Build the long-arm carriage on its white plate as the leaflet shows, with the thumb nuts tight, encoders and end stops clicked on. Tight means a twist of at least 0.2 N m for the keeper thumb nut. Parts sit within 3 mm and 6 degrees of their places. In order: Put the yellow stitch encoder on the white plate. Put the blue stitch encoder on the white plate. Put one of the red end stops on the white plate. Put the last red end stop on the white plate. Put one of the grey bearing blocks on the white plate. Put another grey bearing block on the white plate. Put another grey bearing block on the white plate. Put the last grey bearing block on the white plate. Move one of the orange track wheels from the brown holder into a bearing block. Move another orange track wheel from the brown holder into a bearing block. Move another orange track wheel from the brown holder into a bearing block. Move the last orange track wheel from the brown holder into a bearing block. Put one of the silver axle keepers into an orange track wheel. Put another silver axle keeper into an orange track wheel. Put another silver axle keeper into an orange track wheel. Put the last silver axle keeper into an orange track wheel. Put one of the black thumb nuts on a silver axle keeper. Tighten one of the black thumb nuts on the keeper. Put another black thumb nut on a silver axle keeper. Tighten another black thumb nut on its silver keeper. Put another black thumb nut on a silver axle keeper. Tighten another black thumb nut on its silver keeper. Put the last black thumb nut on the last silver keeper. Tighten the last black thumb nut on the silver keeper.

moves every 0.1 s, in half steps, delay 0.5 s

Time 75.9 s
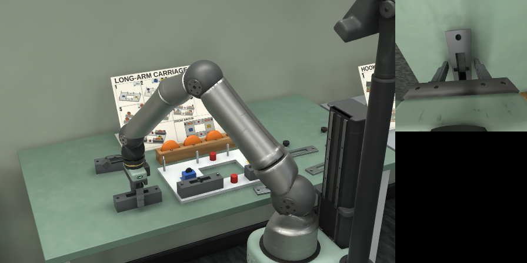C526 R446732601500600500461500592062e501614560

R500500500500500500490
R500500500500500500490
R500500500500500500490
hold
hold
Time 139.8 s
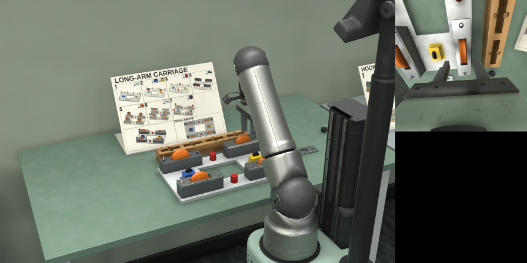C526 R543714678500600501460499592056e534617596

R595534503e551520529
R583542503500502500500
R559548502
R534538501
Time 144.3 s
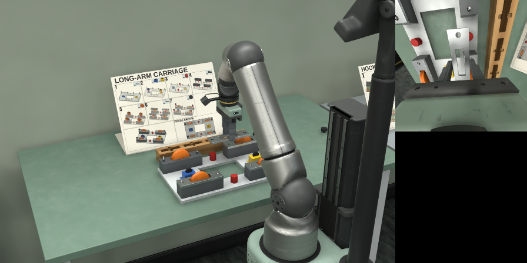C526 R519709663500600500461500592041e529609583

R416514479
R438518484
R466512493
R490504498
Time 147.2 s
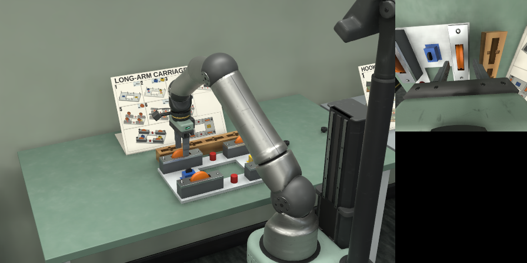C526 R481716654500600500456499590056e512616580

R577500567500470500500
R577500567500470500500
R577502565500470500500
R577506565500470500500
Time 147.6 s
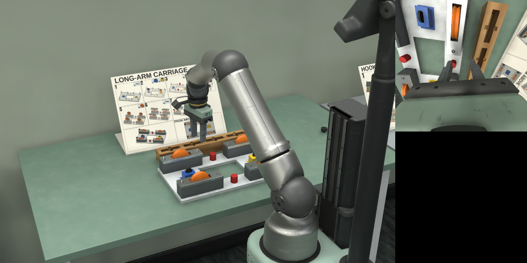C526 R497711668500600500438499579042e519616586

R576510564501470498500
R577512565501470498500
R577514567500470500500
R575520566502470501500
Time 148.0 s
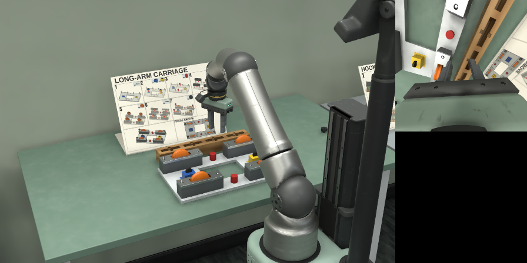C526 R515711683500600500421500562042e527621597

R574528564502470501500
R571534560500470500500
R560542550500474500500
R540546535502478501500
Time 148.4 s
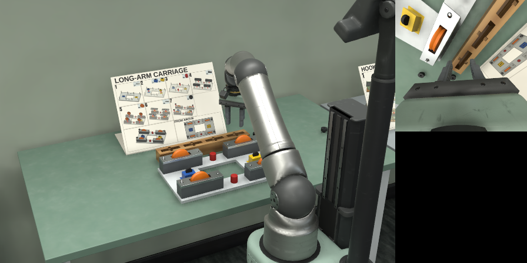C526 R532713698500600500409500542042e535630609

R522536520502486501500
R510518508
hold
hold
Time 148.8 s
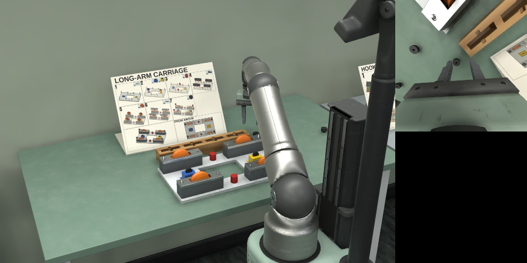C526 R548720712500600499402500519042e546646621

hold
hold
hold
R498500499
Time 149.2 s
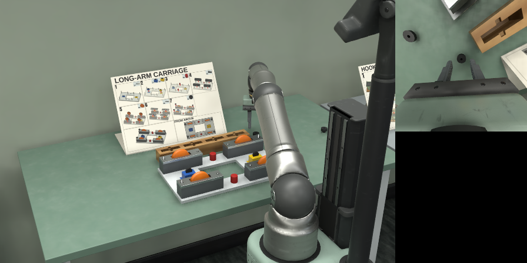C526 R552726715499600500401499511042e551656626

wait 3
R500522500
R500542500
R499538502
R500524500
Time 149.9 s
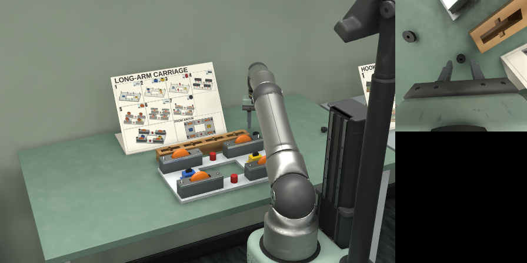C526 R552726715500600500401500511042e551656625

R500514500
R500508500
R500504500
R500502500500498500460
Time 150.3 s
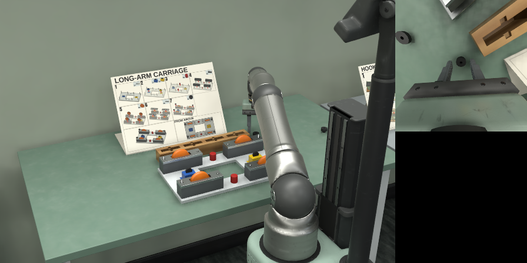C526 R552732715500600500401500511042e550657626

R500500500500498500460
R500500500500500500469
hold
hold
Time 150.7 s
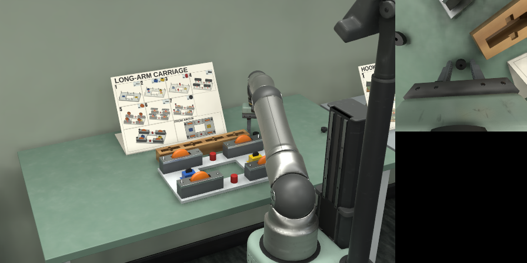C526 R552734715500600500401500511042e550659626

hold
R495464496500492500500
R487430489500482500500
R469420475501472498500
R454432465498466499500
R440440455498464499500e479426461
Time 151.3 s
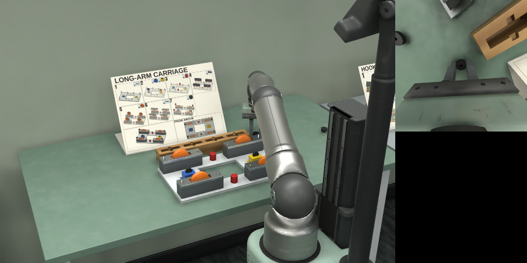C526 R552735715500600500401500510023e550659626

R436452449500464500500e478426457
R430464444500466500500
R428472443500466500500
R426476443500464500500
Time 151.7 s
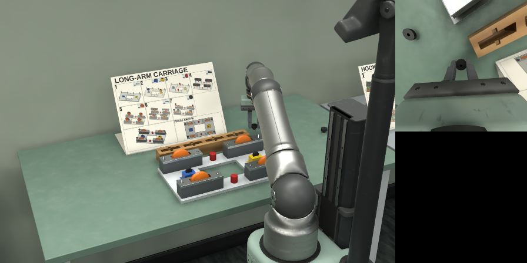C526 R549723712500600501400500497023e548650623

R424480442498464499500
R424486442498464499500
R425490440500464500500
R425492440500466500500
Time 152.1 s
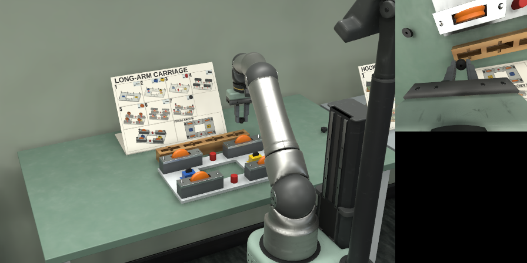C526 R534712701500600501404500470023e543634613

R424496442500466500500
R424500442499464502500
R425500440498464499500
R424502442498466499500
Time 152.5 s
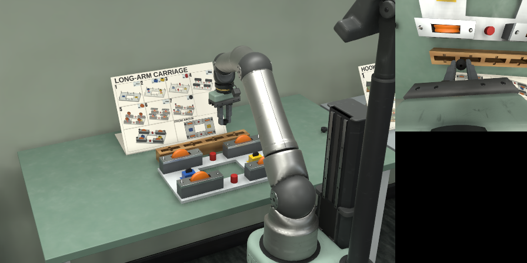C526 R517708688500600500417500445023e537623603

R422506441500466500500
R425508440500464500500e486490481
R427510441500464500500
R426514443499464502500
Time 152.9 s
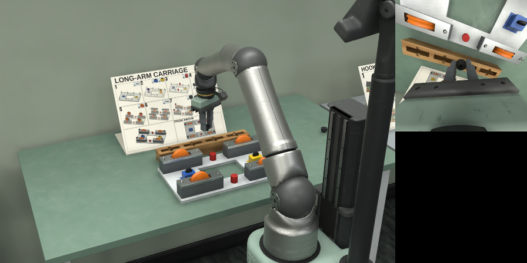C526 R500707675500600501435500424023e532617595

R426516443499466502500
R437522452500470500500
R452524464500476500500
R474516479500486500500
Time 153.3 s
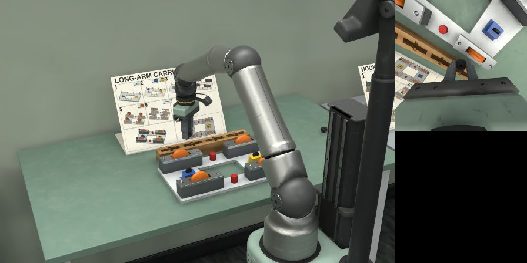C526 R483708661500600500458500409023e528615590

R492504493
hold
hold
R501504503
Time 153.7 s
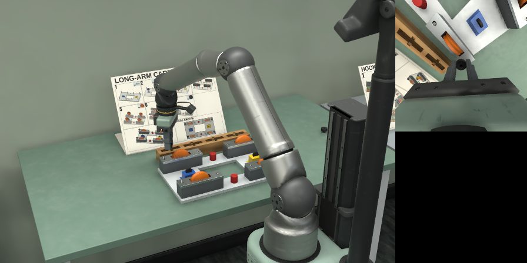C526 R468711649500600500483500401023e523615587

R502510501
R500518500
R500520500
R500516500
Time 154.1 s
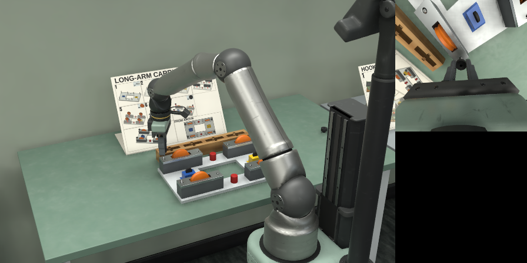C526 R464714646500600500489500401023e521616587

R500510500
R500506500
hold
hold
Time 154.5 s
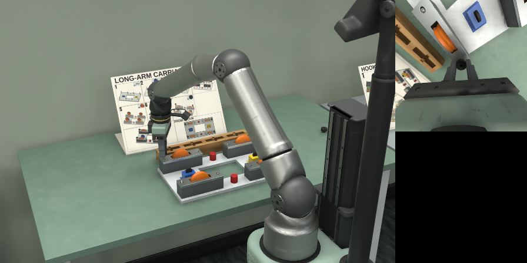C526 R464716646500600500489500401023e521616588

R500502500500540500500
R500502500500582500500
R500502500500596500500
R500502500500596500500
R500502500500596500500
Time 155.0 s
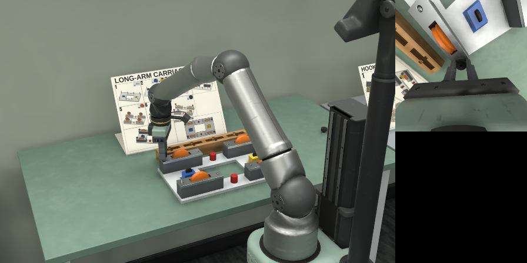C526 R464718646500600500489500401023e520617588

R500502500500596500500
R500502500500596500500e482502484
R500502500500596500500
R500502500500594500500
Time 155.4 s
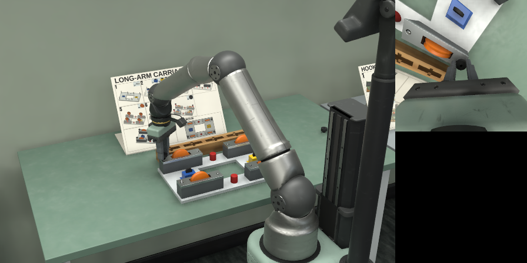C526 R464718646500600500443500418023e517617586

R500502500501594498500
R500502500501596498500
R500502500500596500500
R500502500500596500500
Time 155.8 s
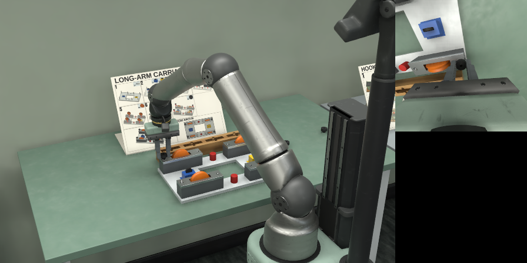C526 R465718646500600500402500478023e512617582

R498502499500594500500e482506486
R498502499500594500500
R498502499500596500500
R498502499500596500500
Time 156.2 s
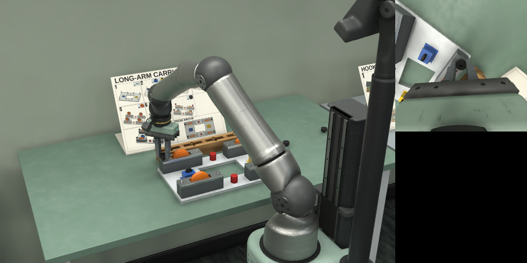C526 R465718646500600500413500549023e507618578

R498502499500588500500
R498500499500554500500
R498500499500518500515
R498500499500502500512
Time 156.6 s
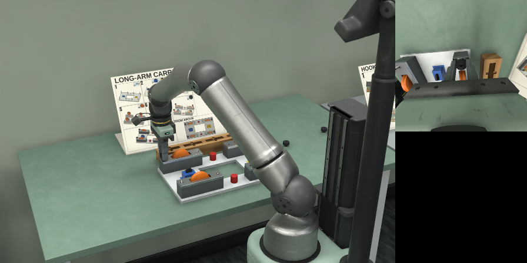C526 R465718646500600500469500595023e503620575

hold
hold
R502500501500492500500
R500502500500456500500
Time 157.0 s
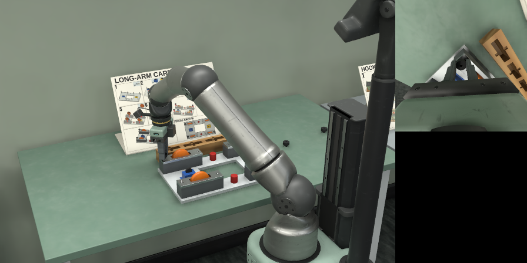C526 R465718646500600500529500596023e498621571

R500500500500418500500
R502500501500402500500
R502500501500400500500
R500500500500400500500
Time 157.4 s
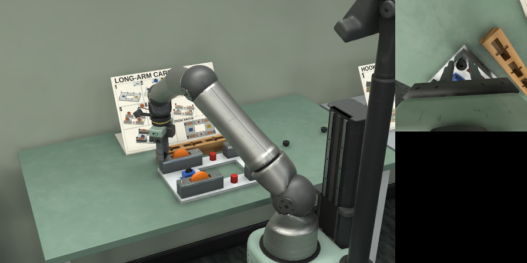C526 R464718646500600500530500596035e498622571

R500498500500398500500e528492522
R500500500500398500500
R500500500500400500500
R500500500500400500500
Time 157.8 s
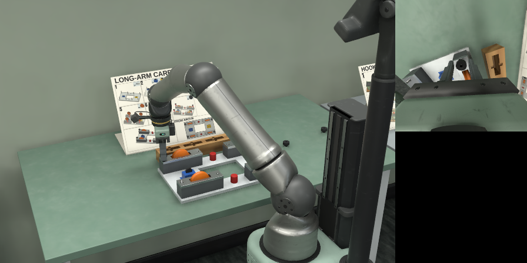C526 R465718646500600500477500597035e502620574

R501500503500400500500
R499500502500400500500
R500500500500398500500
R500500500500398500500
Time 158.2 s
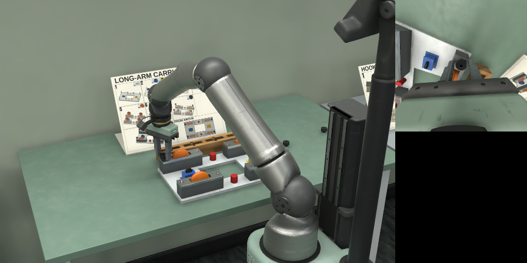C526 R465718646500600501415500553035e507618578

R500500500500400500500
R500500500501400498500e525500523
R500500500501398498500
R500500500500400500500
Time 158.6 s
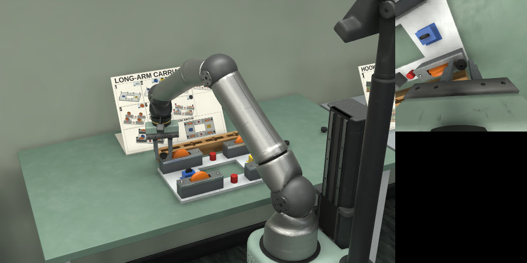C526 R464718646500600501403500478035e512617582

R500500500500400500500
R500500500500400500500
R500500500498400499500
R500500500500398500500
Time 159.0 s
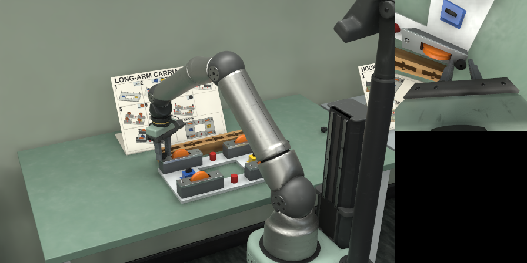C526 R464718646500600501447501415035e517617586

R500500500500398500500
R500500500500400500500
R498500499500400500500
R500500500500400500500e525512525
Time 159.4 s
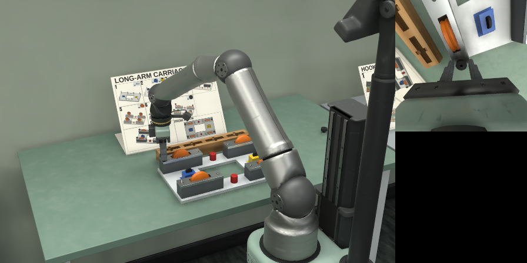C526 R464718646499600501523501403035e522617590

R500500500500400500500
R500502500500398500500
R499502497500406500500
R500500500499444502500
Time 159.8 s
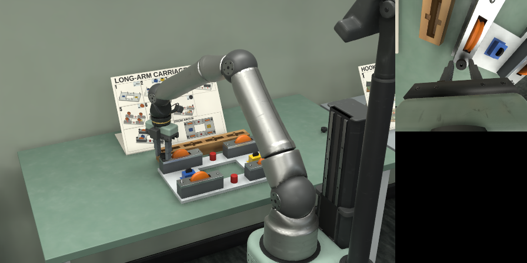C526 R464718646500600500585500447035e527619595

R500500500499482502500
R500500500
hold
hold
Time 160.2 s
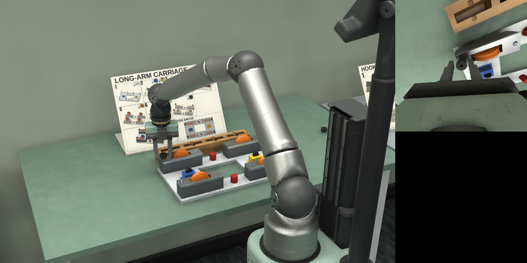C526 R464718646500600500597500523035e532621600

hold
R500500500500500500465
hold
hold
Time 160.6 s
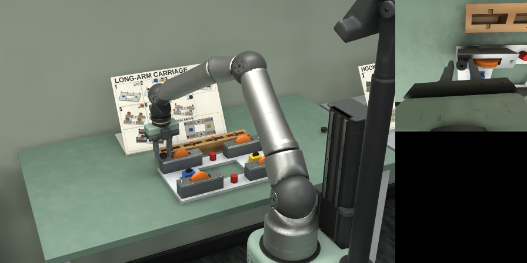C526 R464718646499600500588501547035e533622601

hold
R498500499500524500500
R498500499498566499500
R498500499498592499500
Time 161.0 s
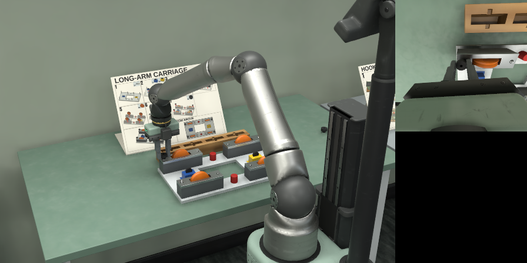C526 R464718646499600500588501547023e533622601

R498500499500600500500
R498500499500600500500
R498500499500600500500
R500500500500602500500e481494484
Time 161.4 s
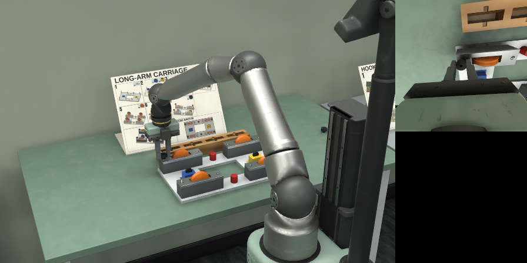C526 R464718646499600500594501533023e533622600

R500500500500602500500
R498500499500600500500
R498500499500600500500
R500500500500602500500
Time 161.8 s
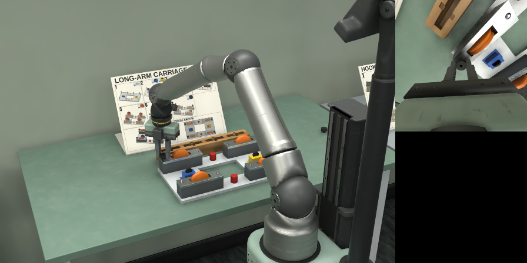C526 R465718646499600500591501458023e528619596

R500500500500602500500
R500500500500600500500
R500500500500600500500
R500500500500602500500
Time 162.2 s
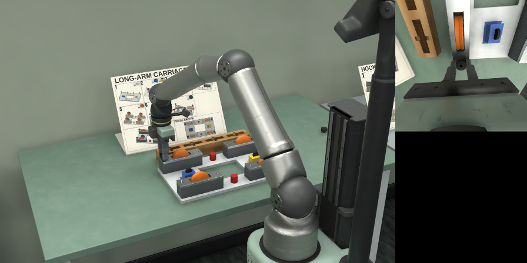C526 R465718646499600500535501406023e524618591

R500500500500602500500e481502488
R500500500500600500500
R500500500500600500500
R500500500500602500500
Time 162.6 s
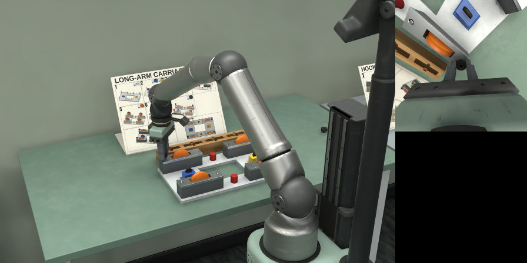C526 R465718646500600501458500409023e518617587

R500500500500602500500
R500500500500600500500
R500500500500600500500
R500500500500600500500
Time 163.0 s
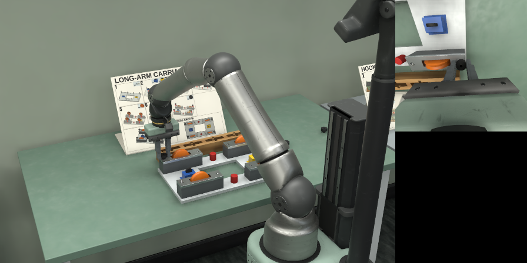C526 R465718646500600501406501465023e514617583

R500500500500600500500
R500500500500600500500
R500500500500602500500e482506486
R500500500500602500500
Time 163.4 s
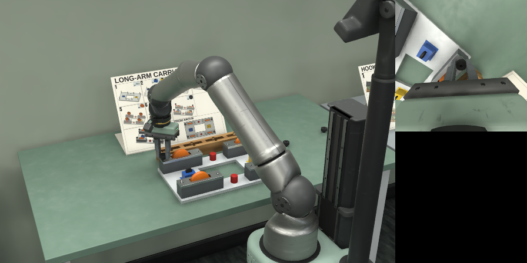C526 R465719646501600500409500542023e508618579

R500500500500600500500
R500500500500576500500
R500500500500536500500
hold
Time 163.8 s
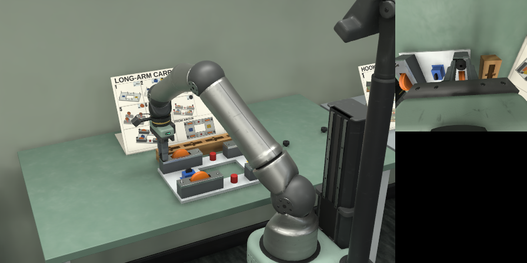C526 R464719646501600500465501594023e503620575

hold
R500500500500500500515
R500500500500500500512
hold
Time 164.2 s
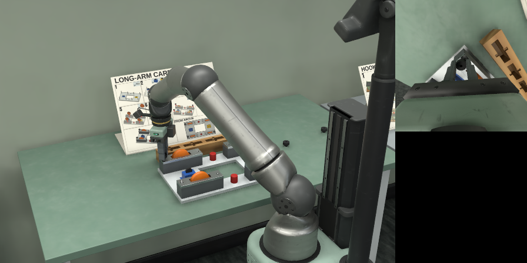C526 R464719646500600499528501596023e499622572

hold
R500500500500492500500
R500500500500456500500
R500500500500418500500
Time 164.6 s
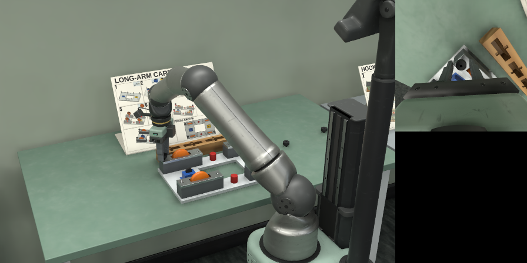C526 R464719646500600499530501595038e498622572

R500500500500402500500
R500500500500400500500
R500500500500400500500
R500500500500398500500
